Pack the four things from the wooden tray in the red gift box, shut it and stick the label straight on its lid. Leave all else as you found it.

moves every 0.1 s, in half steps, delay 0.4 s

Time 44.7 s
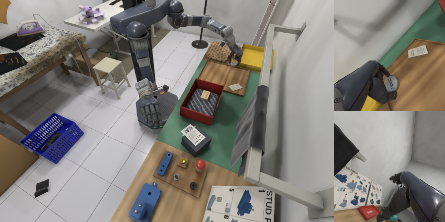C551 R488630339524550417514413452096t515488623i521606624m504606625r487607622l472604602e468684446 L624679511507600495424509564027t515483624i515427625m506455563r490458556l478459551e577639606

L414480437495496496500e531498417
L419484429496498498500e529494401
L427488421498498497500e525492387
L436492415e515492376
L442494411e505492378
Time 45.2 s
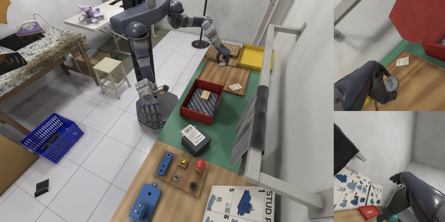C551 R488630339524550417514413452096t515488623i521606624m504606625r487607622l472604602e468684446 L598671500515598490421518559027t514483624i515427625m506455563r490458556l478459551e580640598

L447496408e495494385
L452498407e484492387
L452500407e477492395
L452498407e468492399
L453498406e460488401
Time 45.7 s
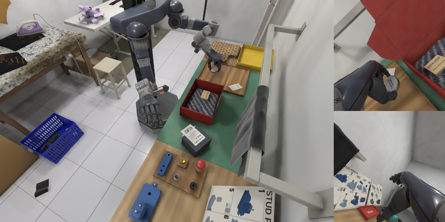C551 R488630339524550417514413452096t515488623i521606624m504606625r487607622l472604602e468684446 L579669477517598488421520557027t514483624i515427625m506455563r490458556l478459551e585638568

L453498406e455488408
L453502406498498501500e448488412
L457518411501494504500
L464536418504490509500
L479562440508484516500
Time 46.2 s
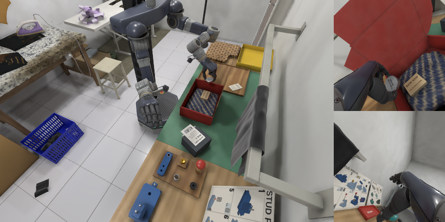C551 R488630339524550417514413452096t515488623i521606624m504606625r487607622l472604602e468683446 L566669451517598489421520557027t514483624i515427625m506455563r490458556l478459551e578635538

L493578464511480519500
L500578483510482518500e459524475
L503566493505486514500e473518485
L502548499503492508500
L501532502
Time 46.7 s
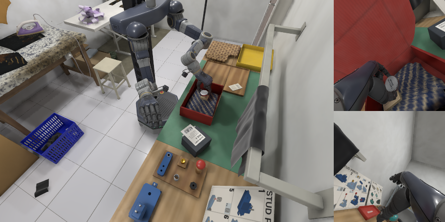C551 R488630338524550417514413452096t515488623i521606624m504606625r487607622l472604602e468684446 L556677428510599494415512551027t514483624i515427625m506455563r490458556l478459551e561635516

L499516503
hold
hold
hold
hold
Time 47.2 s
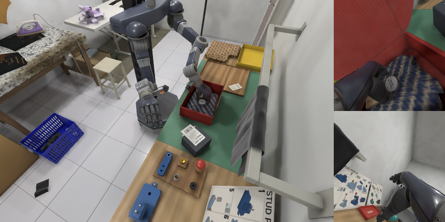C551 R488630339524550417514413452096t515488623i521606624m504606625r487607622l472604602e468684446 L555693425500600501409499542027t514483624i515427625m506455563r490458556l478459551e554640512

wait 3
Lt501492499i501508499
Lt500499500i500501500
Lt500502500i500499500
Lt500503500i500497500
Lt500503500i500496500
Lt500507500i500491500m500501503r500501502l500501502
Lt500505500m500501506r501503503l500501504
Lt500503500r500501506l500501503
L501498504m500500506l501501505
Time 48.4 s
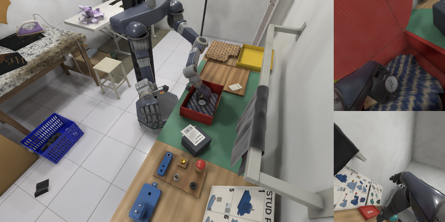C551 R488630339524550417514413452096t515488623i521606624m504606625r487607622l472604602e468684446 L555694425500600500409500542031t514486624i515425625m506455563r490458556l478459551e554641512

Lm500500506r500501503l501501504
L499484503r500500502l501501504
L498458501r500500502
L499434506497506495500r500500502
L500422510491516487500r500500502e532470515
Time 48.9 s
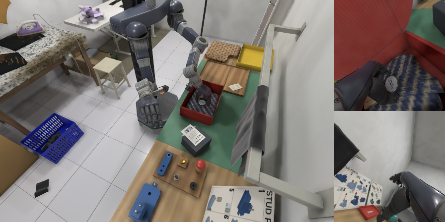C551 R488630339524550417514413452096t515488623i521606624m504606625r487607622l472604602e468684446 L555694425500600500409500542040t514491624i515416625m506457569r490460561l478460556e554641512

L505418518488524482500
L508426530488526482500r500499501
L517442551490528485500
L529460575492532488500e575496587
L538478592496532493500e578502609
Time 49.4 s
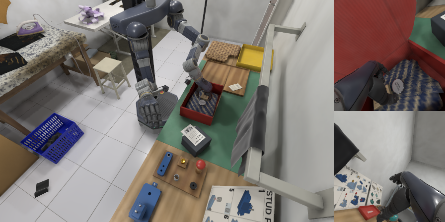C551 R488630338524550417514413452096t515488623i521606624m504606625r487607622l472604602e468684446 L555681425505600497412505547040t514491624i515416625m506457574r490461565l479461560e558636514

L542490602499530498500e566512619
L542498605501528502500e553516628
L543498603501526502500e539514633
L542500602500526500500e525514637
L542500602500528500500
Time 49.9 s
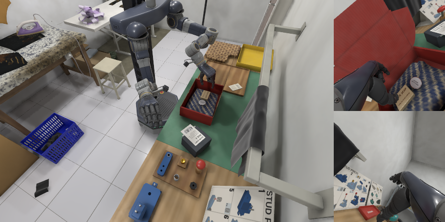C551 R488630339524550417514413452096t515488623i521606624m504606625r487607622l472604602e468684446 L562667441515598485430521568040t514491624i515416625m506457574r490460566l479461560e576634534

L545500602501528502500
L548500600501530502500e481504640
L554504591503532501500t500501500i500498500
L564510577506534501500
L570514557507536500500t500504500i500495500
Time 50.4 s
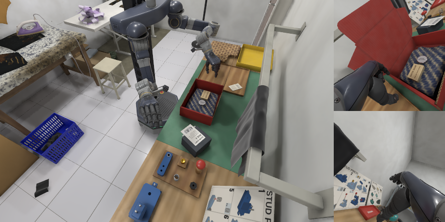C551 R488630339524550417514413452096t515488623i521606624m504606625r487607622l472604602e468684446 L574667468511598482450521584040t514491624i515416625m506457574r490460566l479461560e586638572

L574518535507536500500
L571522515507534500500t500506500i500495500
L564522498507532500500
L559522487509530499500t501505500i501495500
L554524480509526499500
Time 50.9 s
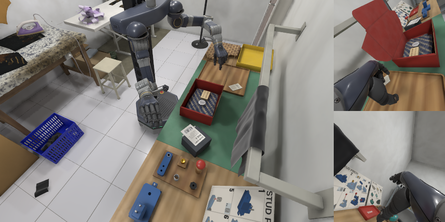C551 R488630339524550417514413452096t515488623i521606624m504606625r487607622l472604602e468684446 L589669491505598483478518596043t514493624i515413626m506457574r490460566l479461560e579638601

L554524476509524499500t500505500i500495500e521492431
L555524475509524499500t500504500e521484423
L555522475508524497500t500505500i500495500
L555522475508524497500i500497500
L551522475509522499500t500504500i500496500
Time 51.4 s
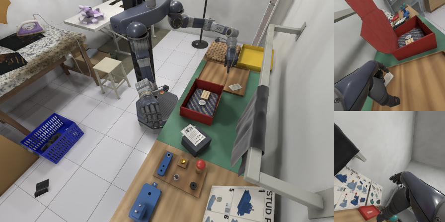C551 R488630339524550417514413452096t515488623i521606624m504606625r487607622l472604602e468684446 L607676490500599489506511599053t515500625i515406626m506457574r490460566l479461560e582640592

L548520478508518497500
L533512485505514497500
L514504495
hold
hold
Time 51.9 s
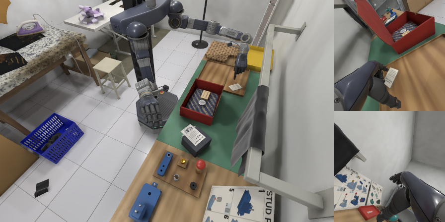C551 R488630339524550417514413452096t515488623i521606624m504606625r487607622l472604602e468684446 L622682483499600497529503596064t515507624i515399625m506457574r490460566l479461560e586636569

hold
hold
hold
L498500501
hold
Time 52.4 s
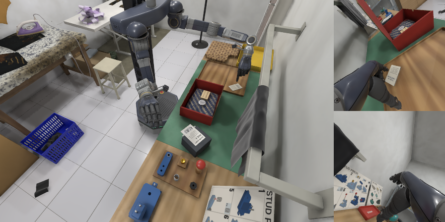C551 R488630339524550417514413452096t515488623i521606624m504606625r487607622l472604602e468684446 L627684481500600500535500594065t515508624i515399625m506457574r490460566l479461560e585634559

L497500502
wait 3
Lt500501500
Lt500502499i500497499
Lt500503499i500496498
Lt500503499i500495498
hold
hold
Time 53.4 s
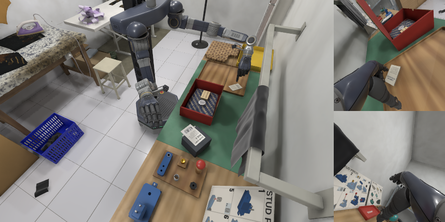C551 R488630339524550417514413452096t515488623i521606624m504606625r487607622l472604602e468684446 L627684481500600500534500594065t515508624i515399625m506457574r490460566l479461560e585634559

hold
hold
hold
hold
hold
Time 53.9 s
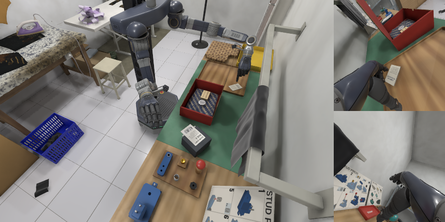C551 R488630339524550417514413452096t515488623i521606624m504606625r487607622l472604602e468684446 L627684481500600500534500594070t515512623i515399625m506457574r490460566l479461560e585634559

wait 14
L499518503t500498501i500498500
L499538503t500496501i500499500
L498546501
L498542501
L498534501500500500500
L495524503
L486512512e502506518
L476502521
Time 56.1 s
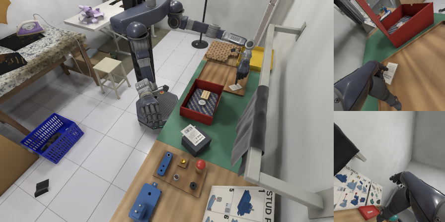C551 R488630339524550417514413452096t515488623i521606624m504606625r487607622l472604602e468684446 L627692481500600500535500594067t515509624i515398625m506457574r490460566l479461560e584637558

L469502526
L468502524i501502501
L468500524
L469502526i501503501
L469502526
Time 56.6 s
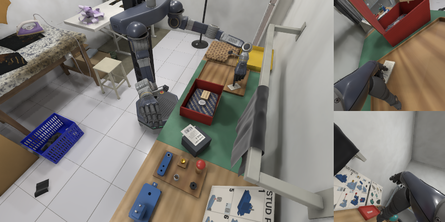C551 R488630339524550417514413452096t515488623i521606624m504606625r487607622l472604602e468684446 L623697483500600499534500594067t515508624i514396624m506457574r490460566l479461560e584640562

L468502524
L468502524e498502533
L471502525i502501500
L471502525
L469502526i502500500
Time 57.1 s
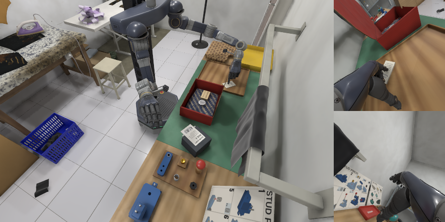C551 R488630339524550417514413452096t515488623i521606624m504606625r487607622l472604602e468684446 L615696489501600499534501594065t515508624i514399625m506457574r490460566l479461560e584645575

L469502526i502498500
L471500522
L480488513503502501500i501497499
L492474503503506501500i501498499
L498474494501516502500
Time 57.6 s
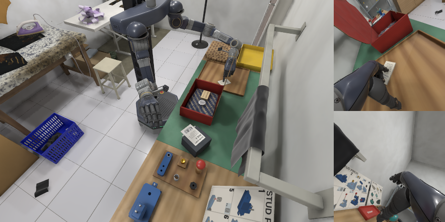C551 R488630339524550417514413452096t515488623i521606624m504606625r487607622l472604602e468684446 L608696495501600499534501594064t515508624i515401626m506457574r490460566l479461560e582647585

L497484488500526500500i499497499
L496492483500530500500e513484458
L495494482500532500500e512482453
L495494482500534500500e510486447
L495494482500534500500e508486444
